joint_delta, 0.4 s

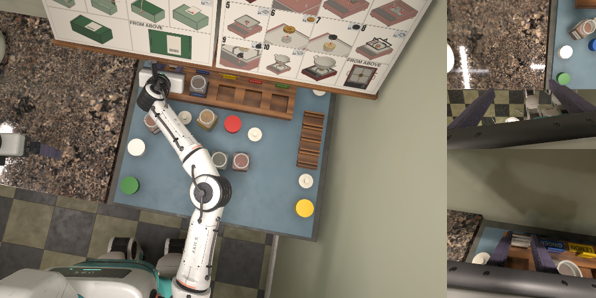R joints 101 15 -113 57 70 -53 64, 775 -163 107, 70 -11 -70, -15 -99 1, 43. L joints 116 34 -81 87 -68 114 -120, 440 175 279, 0 0 -100, 0 -100 0, 128. Torso joints 371. Base. Camera 332 -328 1158, 15 0 -99, 2 -100 1

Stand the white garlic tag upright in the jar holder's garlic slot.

R492524515514507522507490 B500500500
